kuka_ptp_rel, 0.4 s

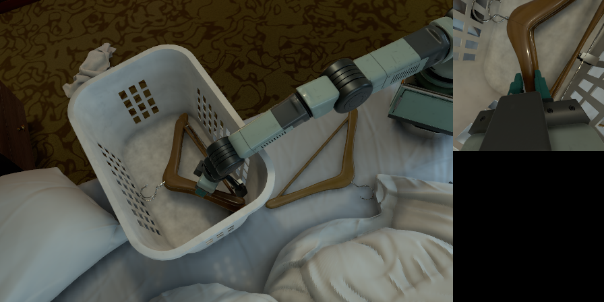R joints 40 81 -1 27 -12 54 57, 551 -554 732, 13 -34 -93, -99 1 -14, 27. Camera 876 -237 1808, -38 -25 -89, -39 91 -9

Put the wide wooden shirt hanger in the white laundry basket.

GRIP(55.8)
